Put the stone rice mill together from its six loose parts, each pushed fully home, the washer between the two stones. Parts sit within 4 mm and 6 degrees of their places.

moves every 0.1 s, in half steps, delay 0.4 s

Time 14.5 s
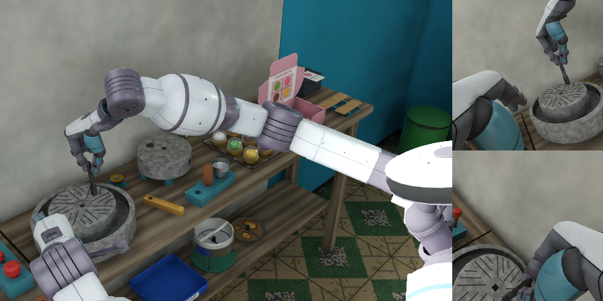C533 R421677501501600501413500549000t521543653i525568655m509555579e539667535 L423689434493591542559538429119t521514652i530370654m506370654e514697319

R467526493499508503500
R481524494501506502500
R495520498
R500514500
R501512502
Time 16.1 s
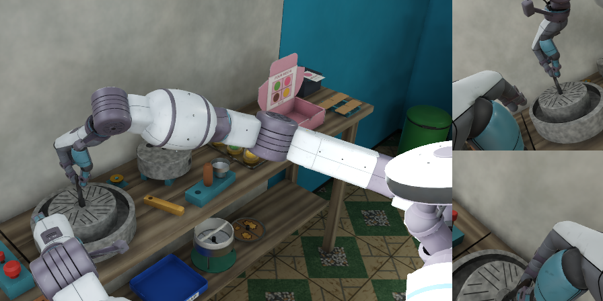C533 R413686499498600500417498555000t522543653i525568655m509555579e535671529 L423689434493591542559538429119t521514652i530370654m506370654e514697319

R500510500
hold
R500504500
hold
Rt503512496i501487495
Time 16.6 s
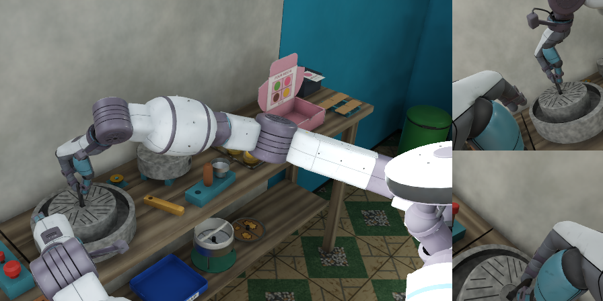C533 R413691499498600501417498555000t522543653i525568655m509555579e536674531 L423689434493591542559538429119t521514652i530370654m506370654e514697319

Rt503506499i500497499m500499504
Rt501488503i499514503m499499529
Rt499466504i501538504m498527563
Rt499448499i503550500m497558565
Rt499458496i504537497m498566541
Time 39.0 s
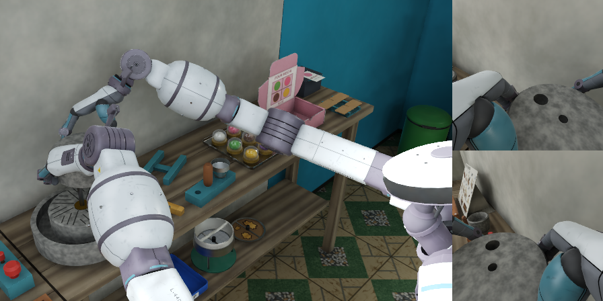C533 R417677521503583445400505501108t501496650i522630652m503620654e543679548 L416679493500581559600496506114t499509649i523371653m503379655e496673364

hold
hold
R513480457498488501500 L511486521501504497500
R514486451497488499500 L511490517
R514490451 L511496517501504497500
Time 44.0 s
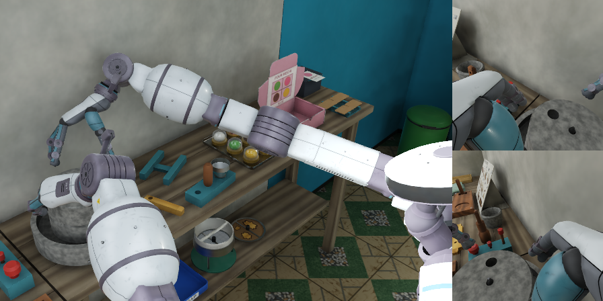C533 R412683518512582445401506486119t521487652i529629654m505630654e536669530 L416685472497581558599494514119t521514652i529371653m506370655e500676348

R585486522511464512500t500510500i500490500m500489500e537532576 L508506457493530520500
R584498520511462512500t500511500i500490500m500489500 L508504457493530520500
R581510519508462511500t500510500i500490500m500489500 L508502457493530520500
R570528516510462510500t500509500i500490500m500489500 L508504457492530518500e523508458
R558548514510464510500t500508500i500489500m500489500 L507506455492532518500
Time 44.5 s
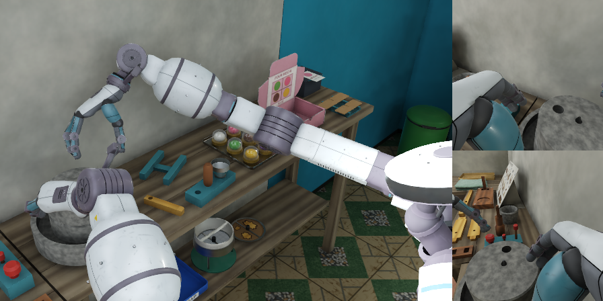C533 R425677521515588454405499468087t521506654i530614655m506615654e542677546 L418686465498583555600505497119t521514652i529370653m506370655e503679340

R544566510511464512500t500500499i500498500m500499500 L508502457493532517500
R536582508511462512500t501513498i500490499m500495499 L508506457493530517500
R530588504511462512500t500499500i500497500m500498500 L507506458493530520500
R527588504511464512500t500501500m500499500e513548516 L507506458493530520500
R525580504510468510500t501513498i500490498m500494499e515542515 L508502457492530518500
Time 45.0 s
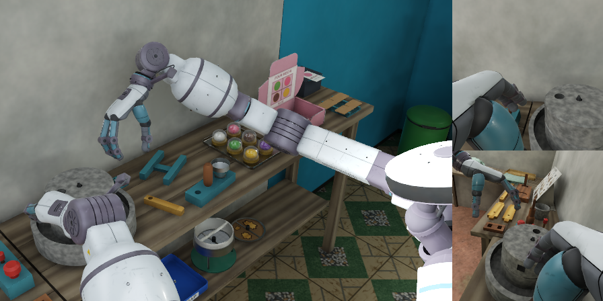C533 R444682526516594469421494439055t521521654i530597655m506597654e551688561 L420687453497587549593521469119t521514652i529370653m506370655e509683328

R523568504509472509500t500499500i500501500m500498500e513536511 L509504458492530518500
R517550502506478506500e510528506 L507502462493528515500
R512534500505486504500i500506501 L505504468495522512500
R504516500 L505502477496516509500
R503506501500498500500 L505502484497512506500
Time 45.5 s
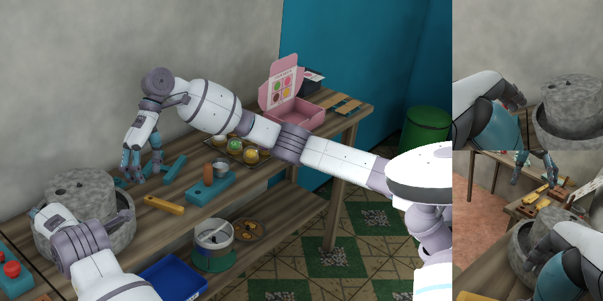C533 R452701529512598483442493419047t522525653i530592655m506594654e556702566 L422688443495589545578532446119t521514652i529370653m506370655e514687320

R500500500
hold
L498500501500500500500
L500500500
hold
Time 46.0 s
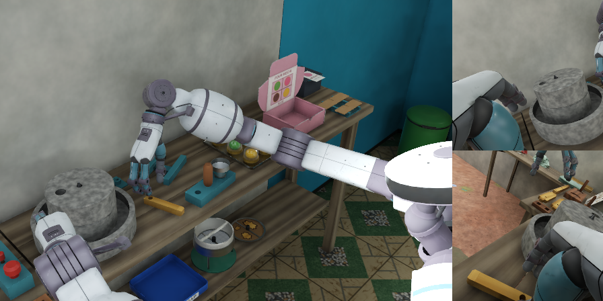C533 R455711529510599489454495411047t521524653i530592655m506592654e557706567 L424689435492591541560537429119t521514652i529370653m506370655e516690317

hold
hold
hold
R503520496500498500500t500502500i500498500m500499500
R503540494t500505500i500495500m500496500
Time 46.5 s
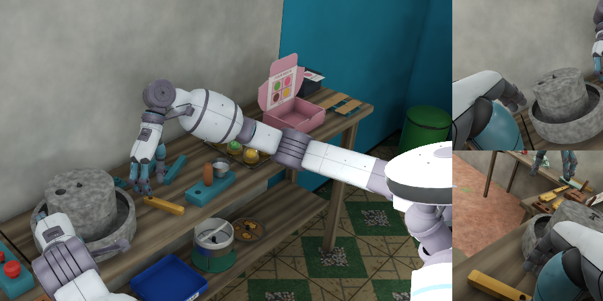C533 R455711529510599489454495411047t521524653i530592655m506592654e557706567 L424689434492591541559537429119t521514652i529370653m506370655e516690317

R504556495i500495500
R501554497t500504500i500495500m500496500
R502544499t500503500i500495500m500496500
R500530500500498500500t500503500i500495500m500496500
R500514500t500503500i500495500m500496500
Rt500503500i500495500m500496500
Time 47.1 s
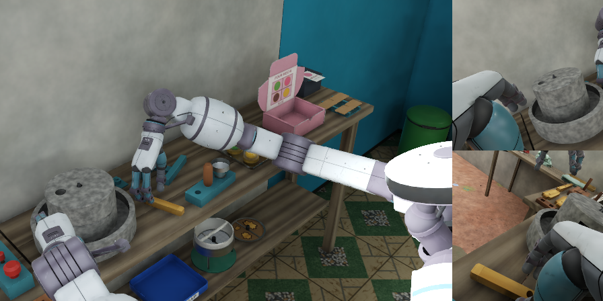C533 R455719528510599489455495411039t521528653i530587655m506588654e558711567 L423689434493591541559537429119t521514652i529370653m506370655e516690317

Rt500503500i500495500m500496500
Rt500504500i500495500m500496500
Rt500504500i500495500m500496500
Rt500505500i500495500m500496500
R499502498500500500500t500505500i500494500m500496500
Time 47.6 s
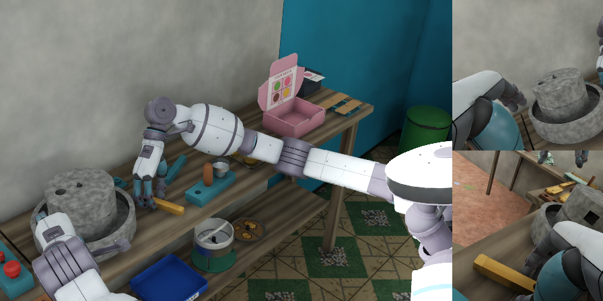C533 R455724528510599489456495410029t522531653i530580655m506582654e559715567 L424689434492591541559537429119t521514652i529370653m506370655e516690317

Rt500505500i500494500m500496500
Rt499500500i500500499m500496501
Rm500496500
Rt500500499m500495500
Rt500503500i500499500m500499500
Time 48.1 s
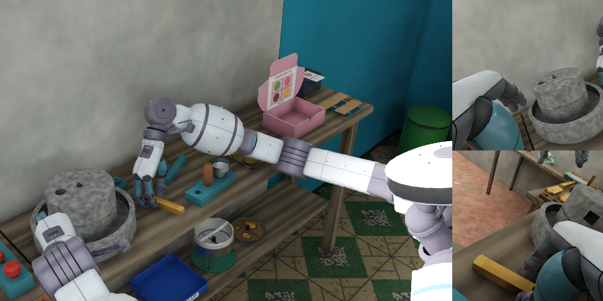C533 R455724528510599490456495410019t522535654i530573655m506576654e559714567 L424689434492591541559537429119t521514652i529370653m506370655e516690317

Rt500509498i500496499m500499499
R500502500t501514497i500493498m500498498
R500490500t501515496i500491497m500496498
R500478500500504500500
R500472500500512500500
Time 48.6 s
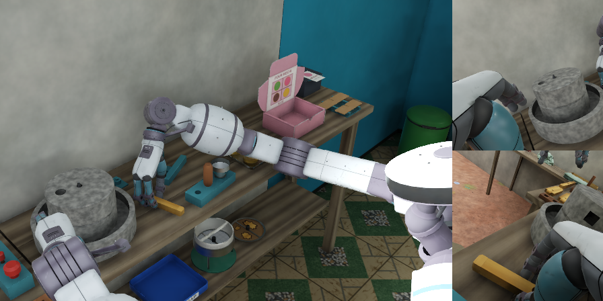C533 R455724528510599489456495410018t522534653i530574654m506572655e559714567 L424689434492591541559537429119t521514652i529370653m506370655e516690317

R502478499500522500500e518494520
R501482497500532500500
R502484499500538500500
R501484497498540501500
R499484498498538501500
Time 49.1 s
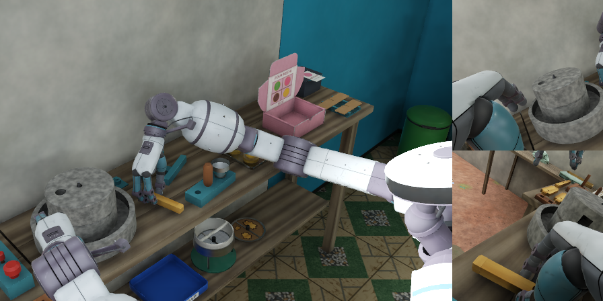C533 R455720528510599489451495413015t522537653i530573654m505572654e559713568 L424689434493591541559537429119t521514652i529370653m506370655e516690317

R499484498500538500500
R501484497500540500500
R501482497500540500500
R501482497498538501500
R501482497500538500500e519490519
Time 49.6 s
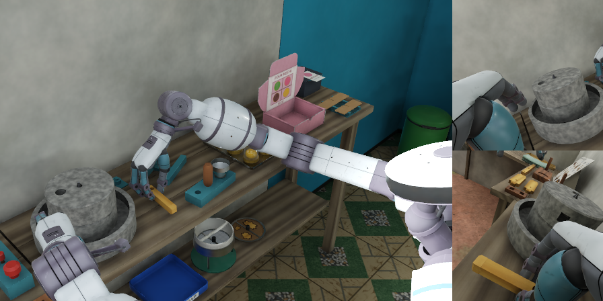C533 R455716527506599486425495434015t522537653i530573654m505572654e566714574 L424689434493591541559537429119t521514652i529370653m506370655e516690317

R501484497500538500500
R501482497500538500500
R501484497500540500500
R501484497500540500500
R500484496500538500500
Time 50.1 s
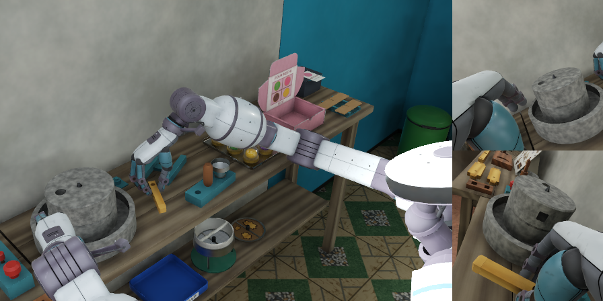C533 R455712527501599485407496465015t522537653i530573654m505572654e571713579 L424689434493591541559537429119t521514652i529370653m506370655e516690317

R500484496501538502500
R500484496501538502500
R501484497502540499500
R500482496502540499500
R500482496502540499500e484476491
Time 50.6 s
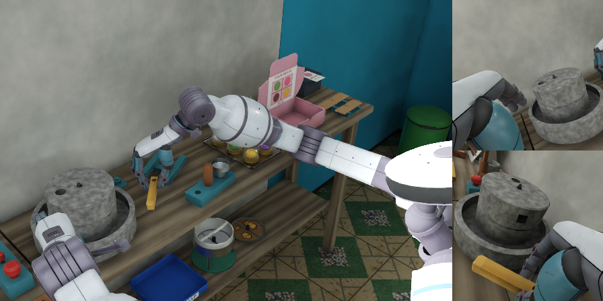C533 R454707526496599485400495499015t522537653i530573654m505572654e572711580 L424689434493591541559537429119t521514652i529370653m506370655e516690317

R501484497500538500500
R499484498500538500500
R498484496502538499500
R498482496502540499500
R500482496502540499500
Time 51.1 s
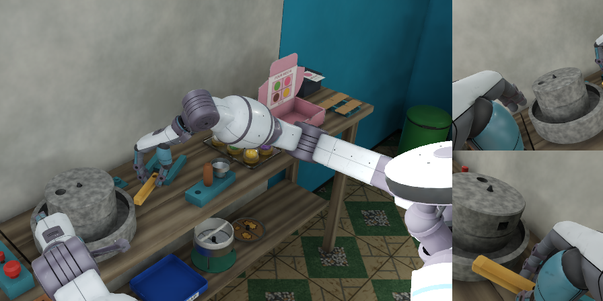C533 R454703526491599488406495535015t521537653i530573654m505572654e569707578 L423689434493591541559537429119t521514652i529370653m506370655e516690317

R500484496502540499500e472474474
R498484496502538499500e472470474
R498486496502534499500e478462480
R499488498502530499500e483456486
R499490498502522499500e491458491 Le501494497
